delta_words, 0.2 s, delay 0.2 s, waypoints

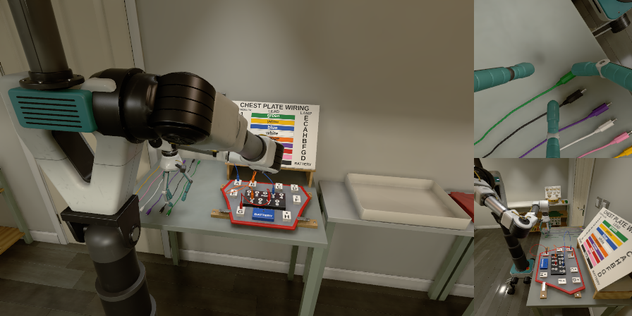R -240 632 851, 0 100 -4, -97 -1 -25, 50, tips 0 -31 199, 27 16 199, -27 16 200. Base. Camera 1549, 1 46 89, 100 -2 0

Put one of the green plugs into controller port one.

R left 27 down 22 away 3 ccw 6 close 1i500500500m500500500 B500500500
